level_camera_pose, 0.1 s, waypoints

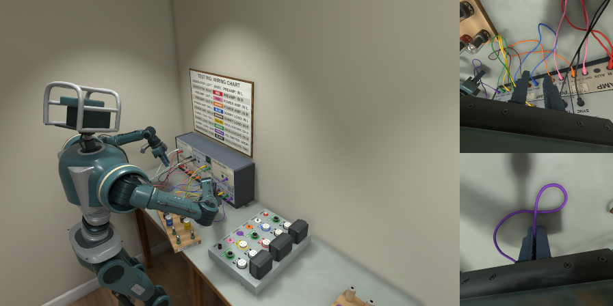R -111 957 1206, 9 99 13, -81 0 58, 3. L -385 770 1439, 38 93 0, -1 1 100, 25. Base. Camera 1779, -1 44 90, 100 2 0
R472739552509599513419500558003 L404693610538593500499501600025 B500500500

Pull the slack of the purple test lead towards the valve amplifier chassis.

R477739549506598517405500532000 L404693610538593501499500600025
